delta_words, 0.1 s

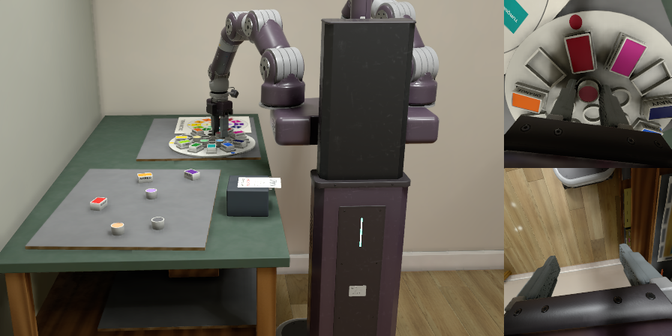R 294 560 2069, 0 100 0, -100 0 -4, 94. L -119 596 2160, 0 100 1, 67 1 -74, 38. Base. Camera 637, 0 32 95, 100 0 0

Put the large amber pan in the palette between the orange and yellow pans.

R right 0 L up 1 tipaway 0 open 7 B500500500
